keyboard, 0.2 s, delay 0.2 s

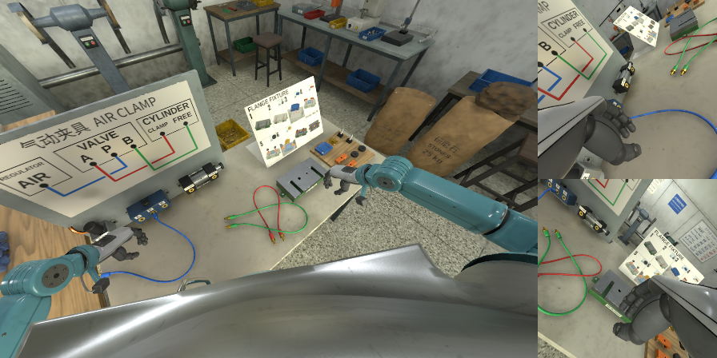R 231 553 336, 0 100 0, -58 0 81, 20, tips 15 29 124, 24 64 126, 6 64 125. L -408 585 137, 1 100 -1, -12 -1 -99, 20, tips 15 -29 124, 23 -64 126, 6 -65 126. Base. Camera 715, 0 83 56, 100 0 0

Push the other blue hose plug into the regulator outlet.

L> a23 f14 s12 q3
